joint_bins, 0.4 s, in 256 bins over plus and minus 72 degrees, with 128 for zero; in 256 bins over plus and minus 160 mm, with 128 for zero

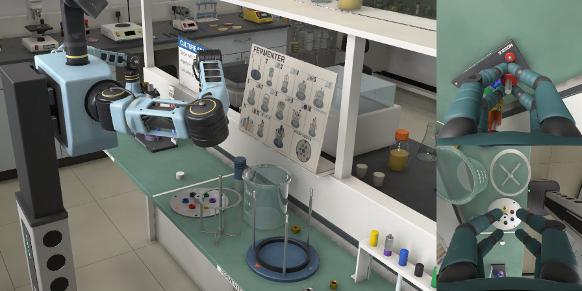R joints 96 67 -78 130 -78 101 66, 360 -222 310, 0 0 -100, -100 4 0, 19, tips 19 -17 131, 19 18 131, -19 17 131, -19 -17 131. L joints 80 75 -99 61 -78 70 39, 456 580 114, 5 -7 -100, 57 82 -2, 0, tips 19 4 131, 19 -7 131, -19 -5 131, -19 6 131. Torso joints 757. Base. Camera -375 -1495 925, 47 78 -41, 86 -52 0

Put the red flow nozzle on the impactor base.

128 128 128 128 128 128 128 43 128 128 128 128 128 128 128 128 128 128 128 128 128 128 128 127 128 128 128 0 128 128 128 128 128 128 128 128 128 128 128 128 128 128 128 128
